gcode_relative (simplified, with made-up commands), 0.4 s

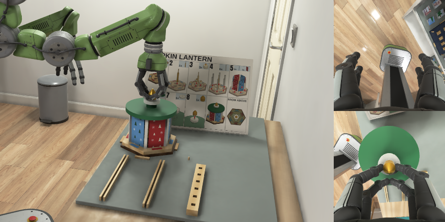R 467 -347 204, 0 0 -100, 72 -69 0, 21, tips 18 -18 147, 18 18 146, -18 7 142, -18 -6 142. L 345 171 124, 0 0 -100, 20 -98 0, 126, tips 18 74 147, 18 -74 147, -18 -74 147, -18 74 147. Base. Camera -129 -1457 657, 48 80 -37, 87 -49 7

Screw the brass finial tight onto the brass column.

T1 G91 G1 X-4.2 Y6.5 Z-0.6 A0.0 B0.0 C-24.0 S6.0
